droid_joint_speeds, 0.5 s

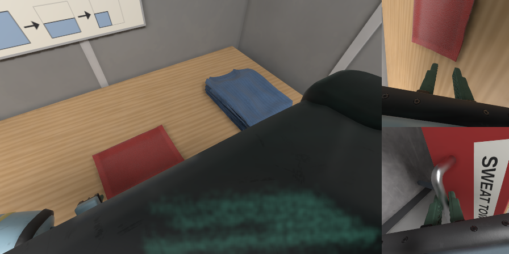R joints 3 57 -121 75 -58 -90 76, -37 -526 678, 76 -26 -60, 62 0 78, 14. L joints 84 25 -127 131 14 -91 35, 333 115 879, 66 0 -75, -75 0 -66, 30. Torso joints 517. Base. Head -30 52. Camera 80 -37 1434, 53 -31 -79, -50 -87 0

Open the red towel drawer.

[-0.06, -0.03, 0.01, -0.05, 0.00, -0.03, 0.03, 0.93, 0.00, 0.00, 0.00, 0.00, 0.00, 0.00, 0.00, 0.73, 0.000, 0.000, 0.000, 0.000, 0.00, 0.00]
